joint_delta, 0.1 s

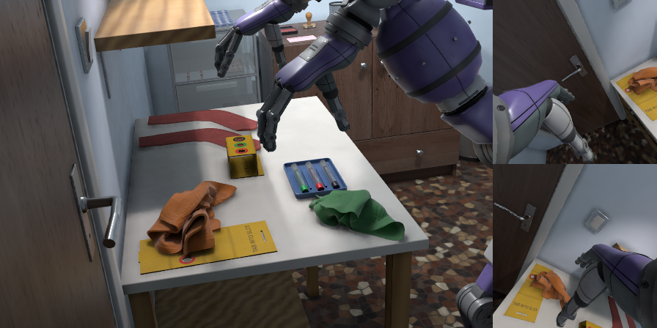R joints 113 42 -86 108 50 -87 80, 569 -151 1117, 13 -3 -99, 96 -26 13, 96, tips 15 -12 123, 21 106 124, 4 106 125, -13 107 122. L joints 71 12 -19 100 17 -110 22, 575 135 1106, 0 0 -100, -100 0 0, 96, tips 15 12 123, 21 -106 124, 4 -106 125, -13 -107 122. Torso joints 482. Base. Camera 840 878 1432, -21 -88 -43, -96 27 -8

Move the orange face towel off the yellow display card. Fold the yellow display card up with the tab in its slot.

R500501500500500501500500 L501500499499499500500500 B501476531
